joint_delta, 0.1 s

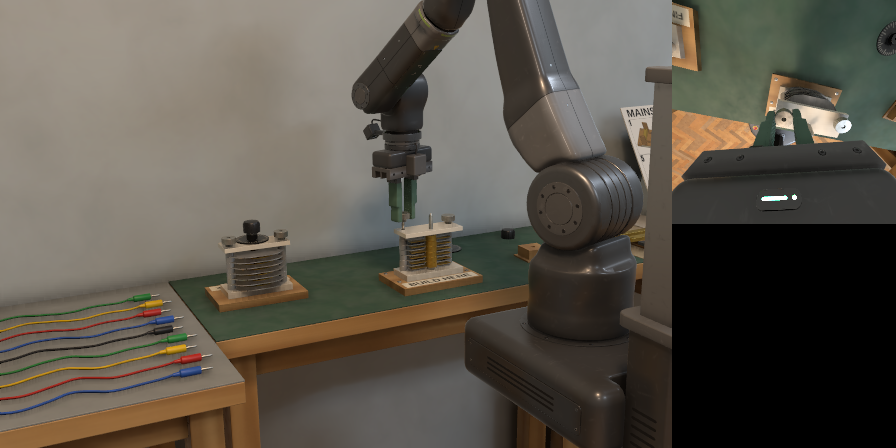R joints -17 31 99 0 50 -1, 485 59 134, 0 0 -100, 31 -95 0, 24. Torso joints 513. Base. Camera -826 749 494, 89 -38 -25, -40 -92 -3

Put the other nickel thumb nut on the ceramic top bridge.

R501507503500490499476
